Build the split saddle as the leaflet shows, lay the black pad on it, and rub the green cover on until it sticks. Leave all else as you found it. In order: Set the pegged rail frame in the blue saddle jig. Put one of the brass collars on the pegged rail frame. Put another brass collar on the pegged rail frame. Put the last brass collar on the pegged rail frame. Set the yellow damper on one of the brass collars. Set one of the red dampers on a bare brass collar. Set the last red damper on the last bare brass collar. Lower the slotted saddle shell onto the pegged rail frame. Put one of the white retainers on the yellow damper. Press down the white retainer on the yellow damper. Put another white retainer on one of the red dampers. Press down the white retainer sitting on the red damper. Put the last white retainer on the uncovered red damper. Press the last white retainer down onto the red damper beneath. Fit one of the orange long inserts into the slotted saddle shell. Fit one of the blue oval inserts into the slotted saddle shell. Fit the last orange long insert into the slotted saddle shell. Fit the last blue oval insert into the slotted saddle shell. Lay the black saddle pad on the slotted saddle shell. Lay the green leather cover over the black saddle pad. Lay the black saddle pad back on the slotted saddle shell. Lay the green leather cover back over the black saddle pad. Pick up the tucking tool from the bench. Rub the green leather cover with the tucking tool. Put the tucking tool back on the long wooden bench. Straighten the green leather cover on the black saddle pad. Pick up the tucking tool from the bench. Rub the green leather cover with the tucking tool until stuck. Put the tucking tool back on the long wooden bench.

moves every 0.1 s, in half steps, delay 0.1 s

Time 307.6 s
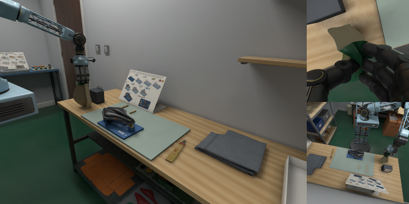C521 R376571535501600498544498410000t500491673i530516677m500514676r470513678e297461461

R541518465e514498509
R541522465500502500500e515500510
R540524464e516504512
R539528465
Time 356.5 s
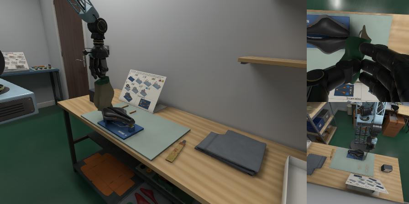C521 R422552493500600500425500566000t500494671i530511677m500514675r470513678e371405424

hold
hold
hold
hold
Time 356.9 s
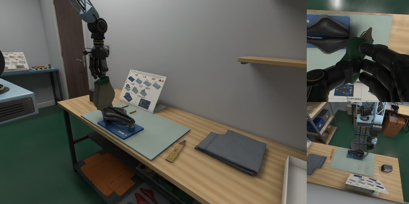C521 R422552493500600500425500566000t500494671i530511677m500514675r470513678e371405424

hold
hold
hold
hold
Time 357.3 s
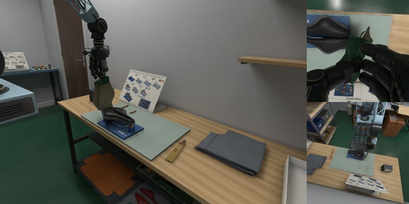C521 R422552493500600500425500566000t500494671i530511677m500514675r470513678e371405424

hold
hold
hold
hold
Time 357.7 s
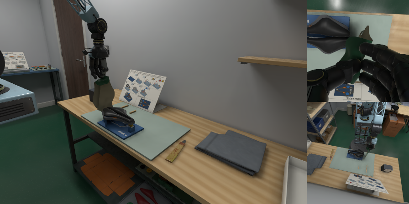C521 R422552493500600500425500566000t500494671i530511677m500514675r470513678e371405424

hold
hold
hold
hold
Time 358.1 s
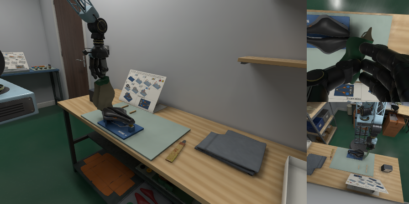C521 R422552493500600500425500566000t500494671i530511677m500514675r470513678e371405424

hold
hold
hold
hold
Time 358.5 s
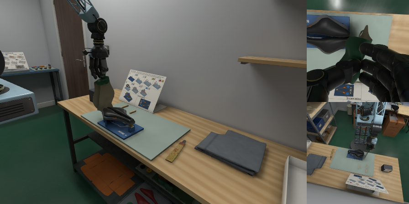C521 R422552493500600500425500566000t500494671i530511677m500514675r470513678e371405424

hold
hold
hold
R486498515
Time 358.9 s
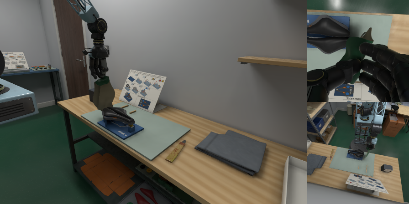C521 R422552493500600500425500566000t500494671i530511677m500514675r470513678e371405424

R471498527
R461498535
R458498537
R454498542
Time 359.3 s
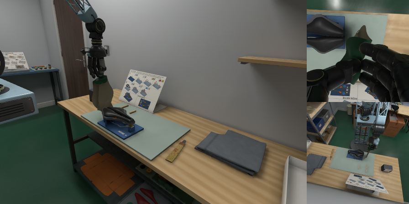C521 R416551499500600500425500566000t500494671i530511677m500514675r470513678e368406426

R449500546
R443500552
R440500557e472514525
R433502561e467516529
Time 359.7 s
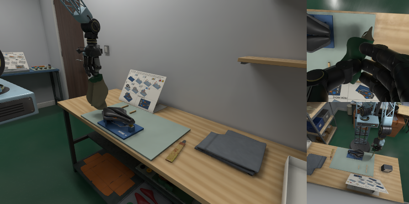C521 R405551509500600499425500566000t500494671i530511677m500514675r470513678e363409431

R426502569e467518533
R423502572e469522535
R421504573e468526536
R420506575e466528538
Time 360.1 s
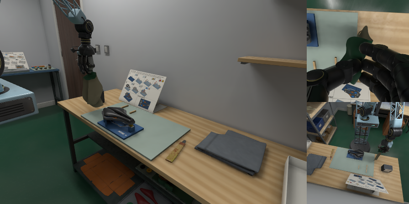C521 R389552524500600499425501566000t500494671i530511677m500514675r470513678e356414439

R420504575e465528540
R423506572e465530540
R427506570e468532536
R430506565
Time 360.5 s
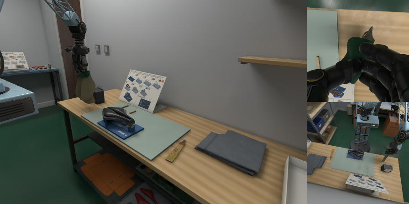C521 R372553540500600499425501566000t500494671i530511677m500514675r470513678e348421448

R434506560
R442506553
R448508548
R454508542502498501500
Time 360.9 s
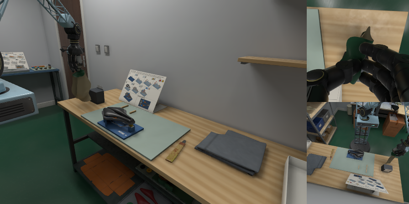C521 R358554553500600499425501566000t500494671i530511677m500514675r470513678e343428455

R459506538
R463506536e478524519
R467506529
R481506514
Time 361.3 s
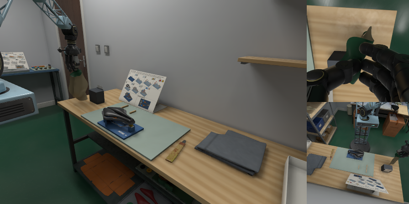C521 R349556561500600499424500565000t500494671i530511677m500514675r470513678e339434460

R503504499
R519506486
R526508478
R532512473
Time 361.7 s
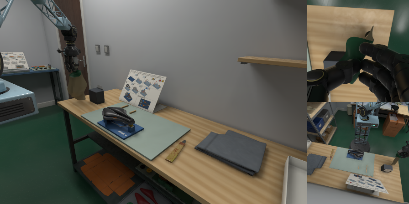C521 R350557561500600500424500565000t500494671i530511677m500514675r470513678e341433459

R538512467
R544514461
R545512460
R546514458
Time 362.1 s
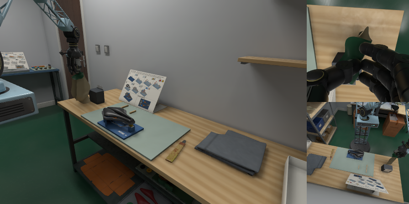C521 R358560553499600500424500566000t500494671i530511677m500514675r470513678e345429456

R547516459
R549518460e514488490
R550522463
R549530464
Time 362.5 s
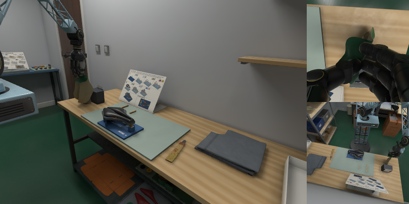C521 R369564545499600500424499565000t500494671i530511677m500514675r470513678e349426454

R551538464
R550544463
R548548466
R545550467
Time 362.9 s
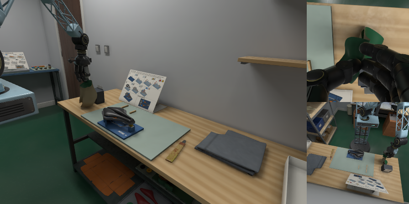C521 R379573537499600500424500565000t500494671i530511677m500514675r470513678e355426455

R548554466
R548556466
R545558467
R544558468e526522519
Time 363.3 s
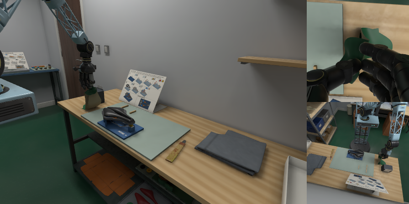C521 R389585530500600500424500566000t500494671i530511677m500514675r470513678e362430459

R544558468
R543558470
R543558470
R540554471
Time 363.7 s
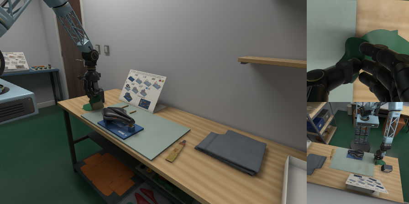C521 R399598523500600499424500566000t500494671i530511677m500514675r470513678e369435463

R537552471
R538548474
R536546478
R528540482
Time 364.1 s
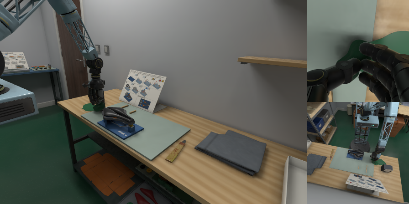C521 R407609518500600499424500566000t500494671i530511677m500514675r470513678e378441467

R524534484
R519526488
R516518494
R509508496
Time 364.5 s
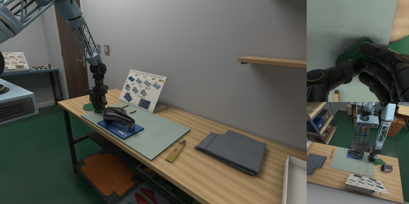C521 R412616515500600500424500565000t500494671i530511677m500514675r470513678e383445469

hold
R500500500
hold
Rt500486505i500505501m500503504r500503500
R501504498t500480506i500509501m500507505r500506500
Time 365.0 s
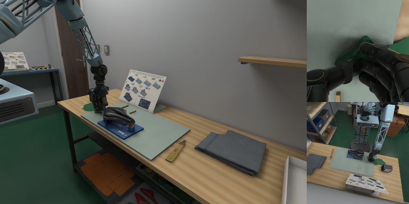C521 R412616514500600500424500566000t500494671i530511677m500514675r470513678e383445469

R502508497t500474505i500511500m500512504r500510500
R505508496t500482502i500512500m500512501r500511500
R505504496t500483500i500512500m500511499r500512500
R505500496t500487499
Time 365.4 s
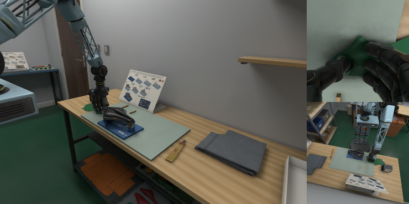C521 R413618514500600500424500566031t500471676i530524678m500525679r470524678e384446469

R505494496e497496498
R504486498e492488495
R501474498i500499500m500499500r500499500
R501458498t500508499i500496499m500496499r500496499
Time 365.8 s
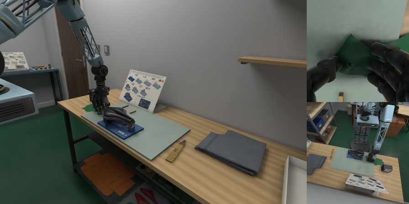C521 R414616513500600500424500566047t500460676i530530678m500530678r470530678e383444468

R501442498t500517497i500492498m500492498r500492498
R500428500t500524494i500489497m500489497r500489497
R500426500t500498501i500504501m500504501r500504501
R500452500t500493503
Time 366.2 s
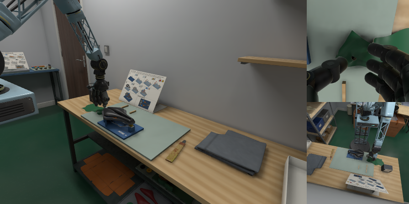C521 R414603513500600500424500565022t500477672i530521676m500522676r470522676e380434460

R500484500
hold
hold
Rt500486500i500511500m500512500r500512500
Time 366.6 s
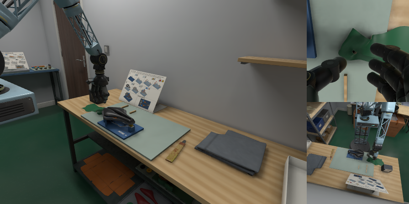C521 R414599513500600500424500566039t500467676i530530678m500530678r470530678e380433459

Rt500477500i500516502m500516502r500516502
Rt500477500i500516502m500516502r500516502
Rt500484500i500516501m500516501r500516501
Ri500517500m500517500r500517500
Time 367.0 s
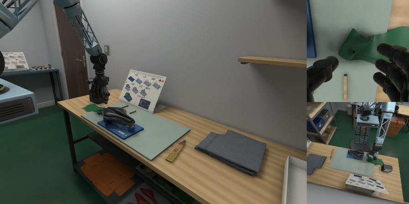C521 R414599513500600500424500566076t500447676i530546680m500546680r470546680e380433459

Ri500517499m500517499r500517499
Ri500517499m500517499r500517499
Ri500517498m500517498r500517498
Ri500517497m500517497r500517497
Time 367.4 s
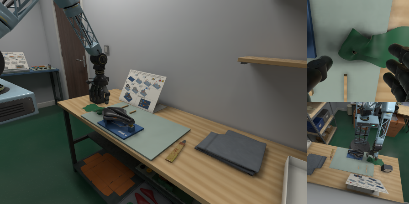C521 R414599513500600500424500566102t500442676i530567679m500567679r470567679e380433460

Ri500517496m500517496r500517496
Ri500517495m500517495r500517495
Ri500516494m500516494r500516494
R497500501i500513495m500513495r500513495
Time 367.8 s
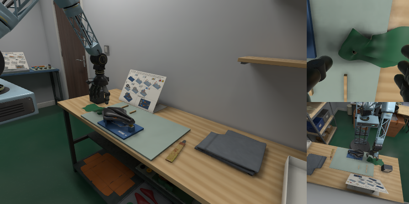C521 R414599513500600500424500566123t500442676i530588675m500588675r470588675e380433459

R480504509502500501500t500501499i500510496m500510496r500510496
R463508517t500503499i500507498m500507498r500507498e480506509
R451512521503500502500t500504499i500505499m500505499r500505499e475508513
R447512523t500504499i500505499m500505499r500505499
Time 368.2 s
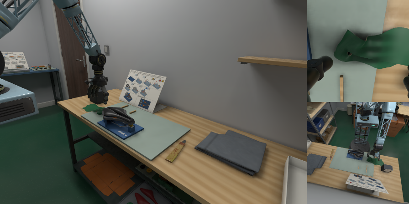C521 R409600516499600501424499566134t500444675i530600670m500601670r470601670e376434461

R447512523502500504500i500505498m500506498r500505498
R449512524502500504500t500503498i500506497m500506497r500506497
R449512524502500504500t500503498i500506497m500506496r500506497
R447512523503500502500m500506497r500505498
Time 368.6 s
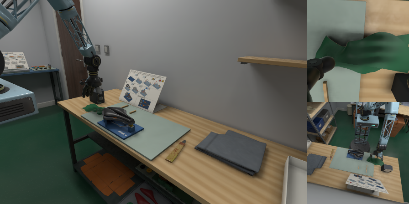C521 R397603521497600502425496566136t500448673i530607668m500608668r470607668e372436464

R447512521503500502500t500503498i500504498r500504498
R448512522502500504500i500504499m500503499r500504498
R450516523502500504500t500501498i500504498m500504497r500505497
R451522521503500502500t500501498i500504497m500505497
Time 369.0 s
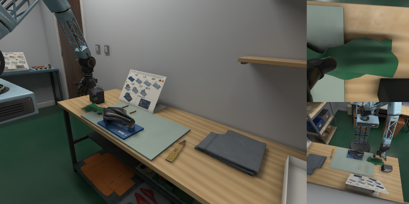C521 R386605526495600504425494566139t500452671i530613665m500614665r470613665e368438466

R455532519503500502500t500503498i500506496r500504497e485524519
R463538514502500504500i500504498m500503498r500504498e493528522
R476542508502500504500t500501500i500503499m500503498r500503498e506530520
R485540505503500502500t500499501i500503498m500503498r500504498e513526517
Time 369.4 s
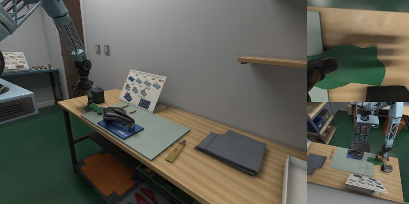C521 R377613530493600505425491566142t500454669i530619662m500619661r470619661e366444471

R494524501503500502500e512516510
R500508500t500498502i500502498
Rt500497502
Rt500496502
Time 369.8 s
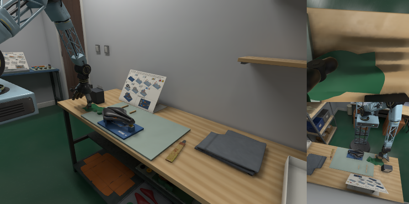C521 R376617530492599507425490565147t500452672i530621660m500622659r470622659e367447472

R497500501t500496502
R494510506
R493518512
R495522508
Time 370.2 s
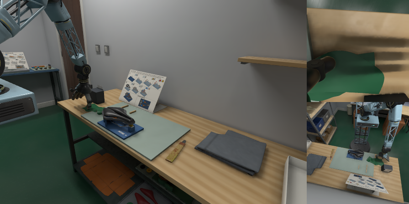C521 R375618531492599507425489565151t500448674i530622659m500622659r470622659e367448473

R497520501
R500514500
R500512500
hold
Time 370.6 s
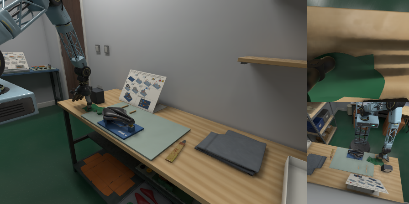C521 R374621532492600506425490566151t500448673i530622659m500622659r470622659e366450475

Rt500500501
hold
hold
R498508496502498504500
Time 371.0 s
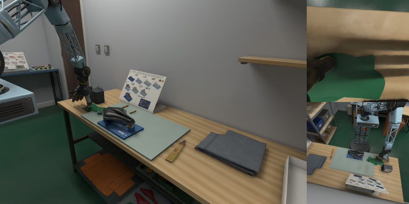C521 R374622532493600506425491566151t500448673i530622659m500622659r470622659e365451475

R495506492502494504500
R492506486502492504500
R491506480502492504500
R487504475501490503500
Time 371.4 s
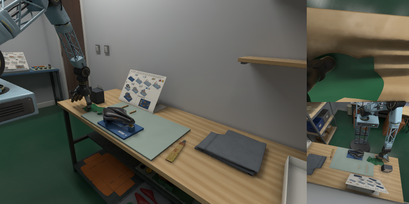C521 R373622530493600506422491562150t500449673i530622659m500622659r470622659e366450474

R485506471501488503500
R482506472501488503500
R482504469501486503500
R479504470501486503500
